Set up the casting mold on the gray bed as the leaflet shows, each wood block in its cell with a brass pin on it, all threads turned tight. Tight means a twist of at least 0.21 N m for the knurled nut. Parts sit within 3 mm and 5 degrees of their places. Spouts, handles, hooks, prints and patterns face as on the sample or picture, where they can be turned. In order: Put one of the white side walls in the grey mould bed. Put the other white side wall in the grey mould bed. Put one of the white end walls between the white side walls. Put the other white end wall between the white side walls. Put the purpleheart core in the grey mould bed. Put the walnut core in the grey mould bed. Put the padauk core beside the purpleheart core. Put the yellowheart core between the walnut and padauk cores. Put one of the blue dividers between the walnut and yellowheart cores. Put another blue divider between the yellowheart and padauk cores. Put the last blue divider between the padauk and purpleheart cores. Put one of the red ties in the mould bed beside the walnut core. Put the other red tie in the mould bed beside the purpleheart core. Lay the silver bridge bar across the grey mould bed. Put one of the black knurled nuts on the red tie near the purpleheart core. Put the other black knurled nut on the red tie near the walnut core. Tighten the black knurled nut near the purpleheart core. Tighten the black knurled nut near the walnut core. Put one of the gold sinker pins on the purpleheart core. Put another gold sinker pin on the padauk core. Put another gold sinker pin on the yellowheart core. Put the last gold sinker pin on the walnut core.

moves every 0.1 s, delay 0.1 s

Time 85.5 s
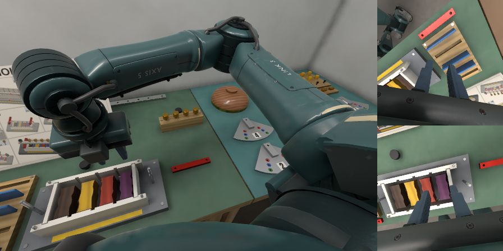C544 R461577307493597521596501529036e525530339 L385578272501600501418500558026e374518197

R554481524495501497500 L488529526501535501500
R554481525495500497500 L489530523501531500500e499507525
R555481525495500497500 L491529518501525500500
R555481524494500497500 L495522511501516500500
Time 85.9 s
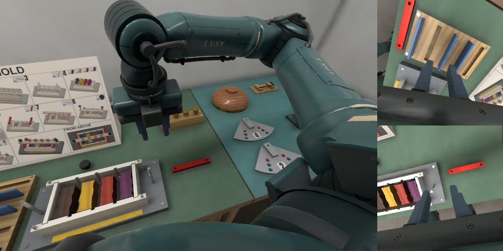C544 R481570316495599515596501528036e552529342 L380589282500600500452500588026e373521210

R555481524494500498500 L498515505500508500500
R555482524495500498500e557501478 L499507501
R554483524495500497500 L500502500
R549488522495500497500
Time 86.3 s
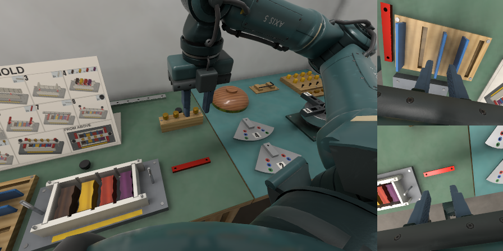C544 R507560327497600506596501529036e578530335 L378598286501600500471500596026e373523214

R540496518496500498500
R527505512
R513509506499501499500
R504507502
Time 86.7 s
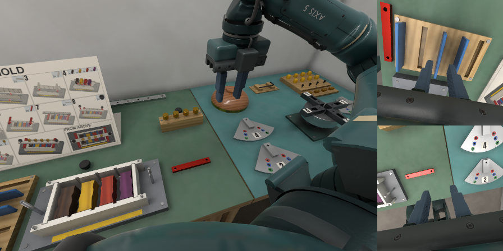C544 R524558334499600500596501529036e593533326 L378598286501600500471500596026e373523214

hold
R500501500
hold
hold
hold
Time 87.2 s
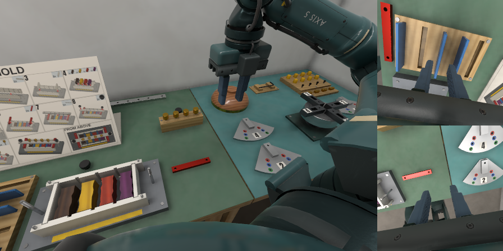C544 R526560335500600500596500528036e594534326 L378598286501600500471500596026e373523214

L499508499
L498516498500500501500
L498520498
L499518499
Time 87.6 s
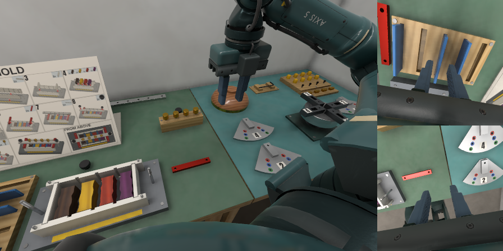C544 R526560335500600500596500528036e594534326 L378602286500600500471500596026e373524214

L500511499
L500504499
hold
L500500500500500500473
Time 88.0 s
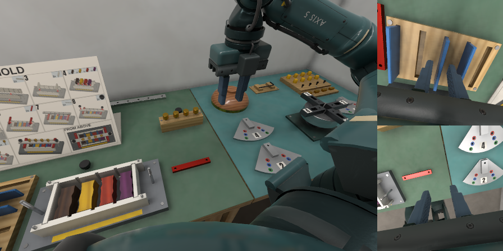C544 R526560335500600500596500528036e594534326 L378606285500600500471500596026e373526214

hold
hold
hold
hold
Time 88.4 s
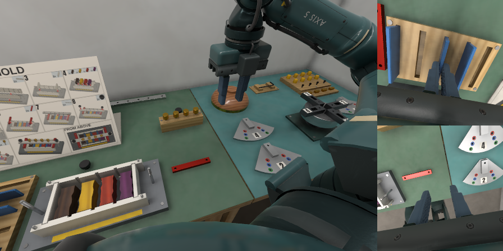C544 R526560335500600500596500528036e594534326 L378606285500600500471500596005e373526214

hold
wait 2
L500493500
L500484500500499500500
L502469501500498500500
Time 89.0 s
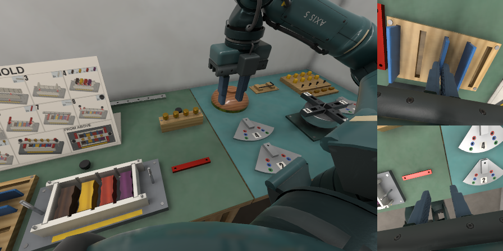C544 R526560335500600500596500528036e594534326 L378606285500600500471500596004e373526214

L505456502500496500500e504480496
L516451503500486500500
L528456504500476500500
L537468506500468500500
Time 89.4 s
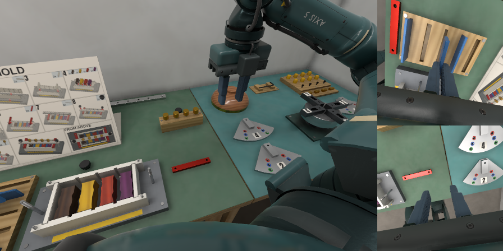C544 R526560335500600500596500528036e594534326 L381588286500600501461499592004e374519212

L543480507500463500500
L545489507500461500500e510481518
L544492508500461499500e512480520
L545493508500460499500
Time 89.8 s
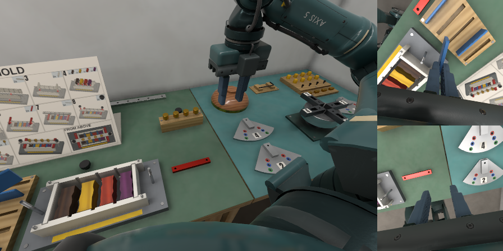C544 R526560335500600500596500528036e594534326 L399578289499600501421499561004e378511217

L545495507500460500500
L545500507500460500500
L542507507500462499500e519484526
L534519506500469499500
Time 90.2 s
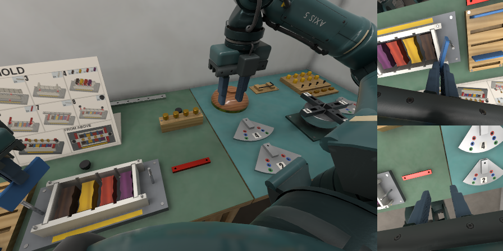C544 R526560335500600500596500528036e594534326 L418577292498600500400498506004e384503228

L525527503500477500500
L513526502501487500500
L506520501
L501510500
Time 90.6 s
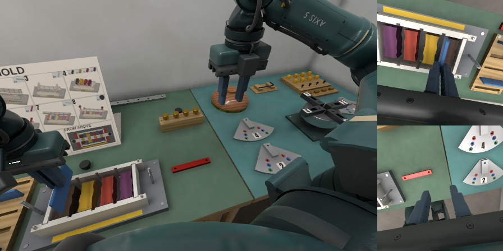C544 R526560335500600500596500528036e594534326 L430586294499600500404499471004e390501238

hold
hold
hold
L500502500
L499504499500500499500
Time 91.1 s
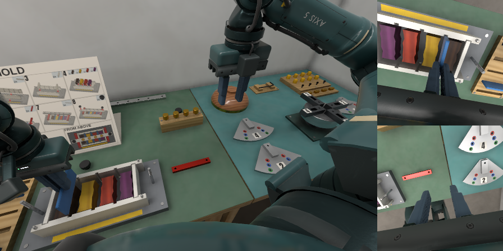C544 R526560335500600500596500528036e594534326 L430589294499600501404499471004e390503239

L500506499
L500507500
L500507500
L500506500
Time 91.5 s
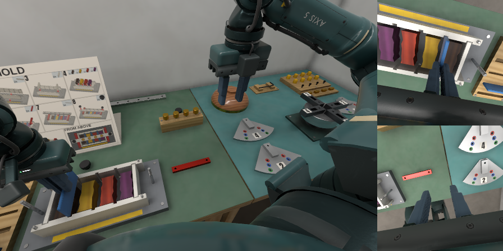C544 R526560335500600500596500528036e594534326 L430591294500600501404500471004e389504239

L500504500
hold
hold
hold
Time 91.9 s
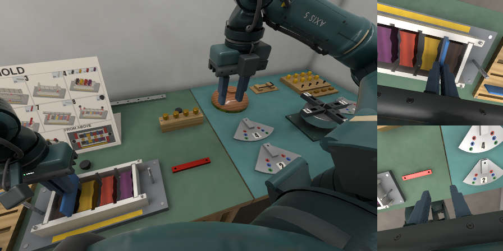C544 R526560335500600500596500528036e594534326 L430593294500600501404500471004e389505240

L500505500
L500511500
L500517500
L500519500
L500516500
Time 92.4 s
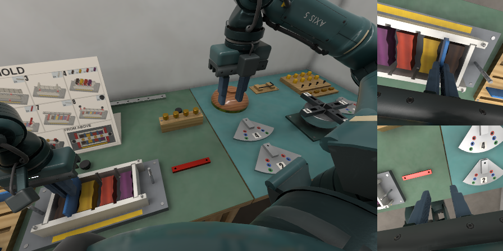C544 R526560335500600500596500528036e594534326 L430596294500600501404500471004e389507241

L500510500
L500505500
L500501500500500500515
hold
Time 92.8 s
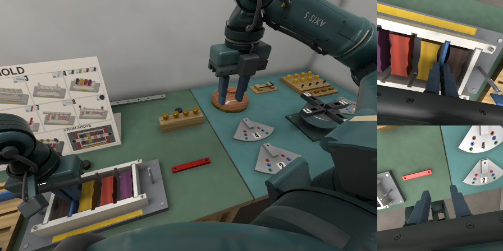C544 R526560335500600500596500528036e594534326 L430602294500600501404500471004e389509243

hold
L500500500
hold
hold
L500492500
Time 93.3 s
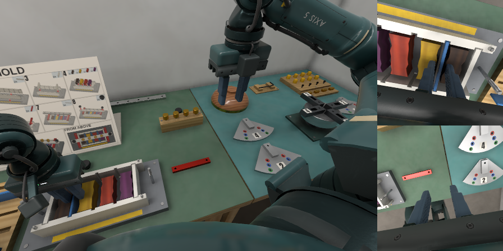C544 R526560335500600500596500528036e594534326 L430602294500600501404500471019e389509243

L499483499500501500500
L495470497500505500500
L488463493500512500500e495485475
L477467486500523500500
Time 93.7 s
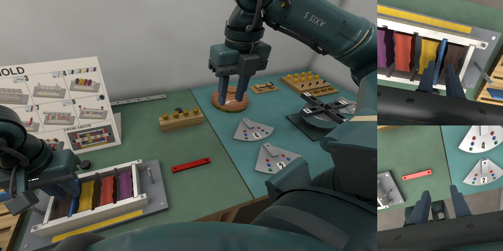C544 R526560335500600500596500528036e594534326 L429595293500600501403500474019e388506240

L468479480500532500506
L462493476500538500500
L460503475500541500500
L460508475500541500500e481527459
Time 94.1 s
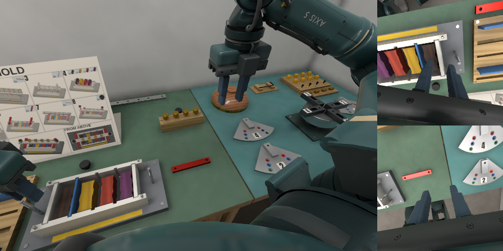C544 R526560335500600500596500528036e594534326 L416585286500600501401500517025e381507223

L459508476500541501500e484529459
L459510475500541501500e489525459
L460511475500540501500e494523463
L464514478500537501500e495527467
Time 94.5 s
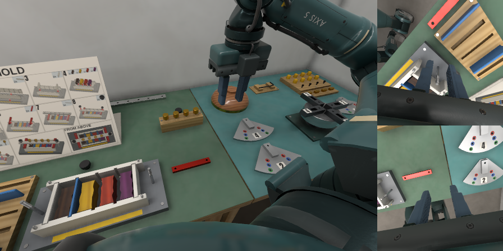C544 R526560335500600500596500528036e594534326 L398589275500600501429499570025e374518205

L469517481500533500500
L479517488500521500500
L490515494500511501500
L497509498
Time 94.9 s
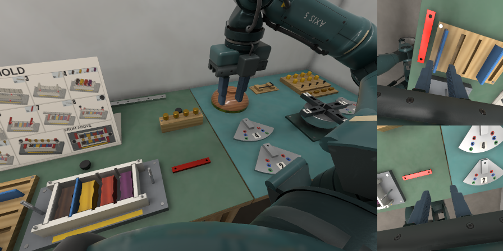C544 R526560335500600500596500528036e594534326 L385596267501600501467500594025e373528193

L500503500500501500500
L500500500
hold
L500501500
L500508499
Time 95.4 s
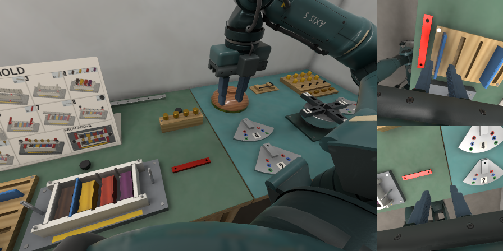C544 R526560335500600500596500528036e594534326 L384598266500600501471499596025e373529192

L499515498499500500500
L499519499
L499518500
L500511500
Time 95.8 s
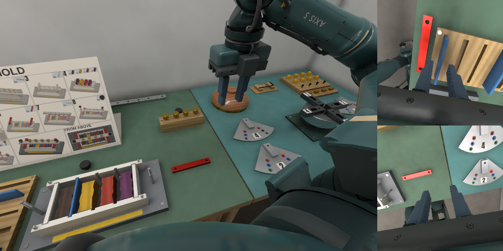C544 R526560335500600500596500528036e594534326 L384603266500600500471500596025e372530194

hold
L500500500500500501500
L500500500500500501474
hold
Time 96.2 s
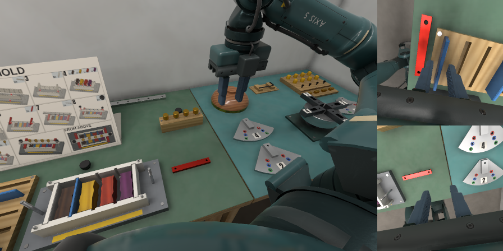C544 R526560335500600500596500528036e594534326 L384607266500600500470500596025e372531194

hold
hold
hold
hold
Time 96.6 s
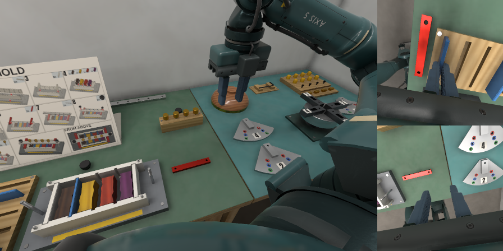C544 R526560335500600500596500528036e594534326 L384607266499600500471500596005e372531194

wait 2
L500493500
L500485500
L500472500
L500461500
